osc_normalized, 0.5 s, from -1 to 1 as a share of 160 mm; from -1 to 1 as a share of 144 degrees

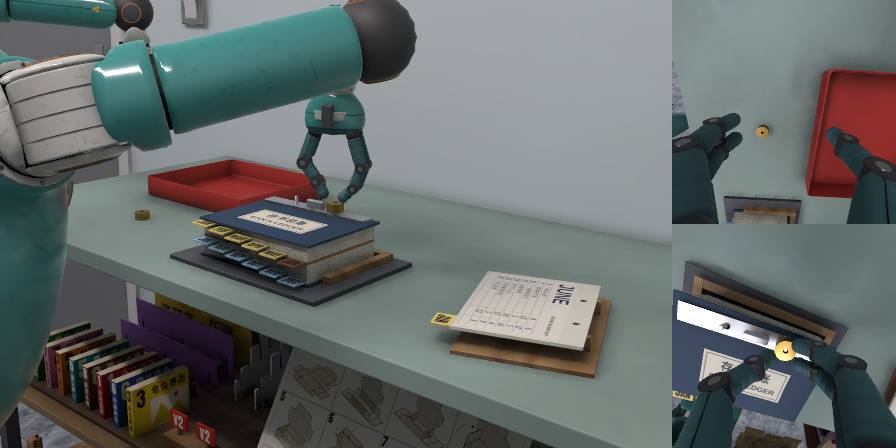R 547 -164 110, 0 0 -100, 42 -91 0, 17, tips 0 -18 145, 12 16 147, -12 17 146. L 528 299 123, -1 1 -100, 100 2 -1, 94, tips 0 56 146, 12 -55 147, -12 -55 147. Base. Camera -365 -964 406, 72 63 -28, 66 -75 1

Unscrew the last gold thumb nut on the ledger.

[0.011, -0.002, -0.004, 0.000, 0.001, -0.424, 0.73, 0.000, 0.000, 0.000, 0.000, 0.000, 0.000, 0.000, 0.000, 0.000, 0.000, 0.000, 0.000, 0.000, 0.000, 0.000, -0.51, 0.000, 0.000, 0.000, 0.000, 0.000, 0.000, 0.000, 0.000, 0.000, 0.000, 0.000, 0.000]
